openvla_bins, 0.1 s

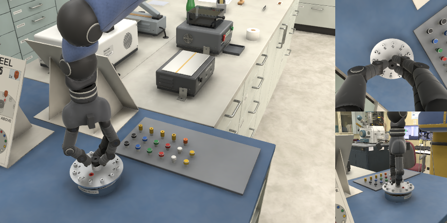R -187 116 878, 0 84 55, 91 -22 34, 10, tips 0 -18 175, 15 11 178, -15 19 177. Base. Camera 659, 0 -84 -55

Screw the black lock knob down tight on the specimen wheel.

128 127 128 128 160 150 0 128 128 128 128 128 128 128 128 128 128 128 128
